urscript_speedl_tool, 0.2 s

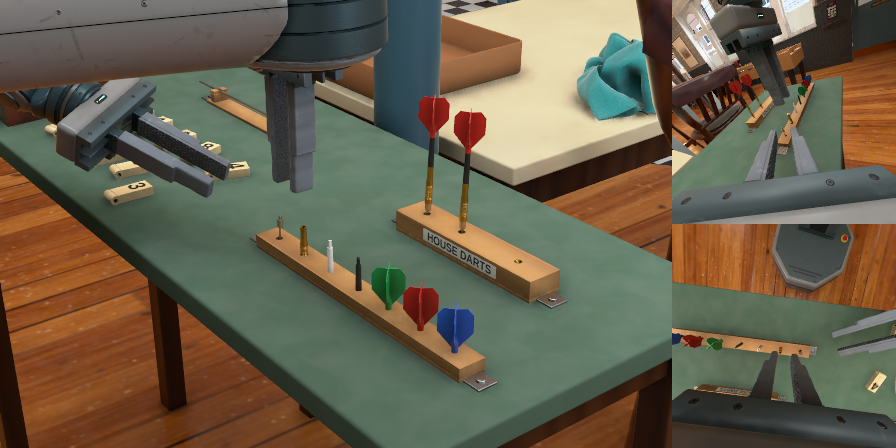R -55 470 1086, 0 100 -1, -57 0 82, 24. L -151 496 1146, 86 36 -36, -45 21 -87, 25. Base. Camera 1432, -1 44 90, 100 2 0

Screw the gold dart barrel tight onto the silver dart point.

speedl(in_tool([-0.008, 0.008, 0.051, 0.00, 0.03, -0.06]), a=5) # right
rq_move(207) # right
speedl(in_tool([-0.014, 0.034, 0.044, 0.10, 0.05, -0.29]), a=5) # left
rq_move(206) # left
set_base([0.000, 0.000, 0.00])
